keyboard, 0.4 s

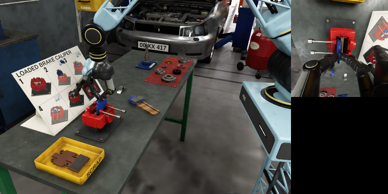R -179 450 821, -6 98 17, -93 -12 35, 0, tips 0 -12 175, 30 99 175, 0 9 178, -30 99 175. Base. Camera 620, 1 48 87, 100 -2 0

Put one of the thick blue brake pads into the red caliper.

> f2 s6
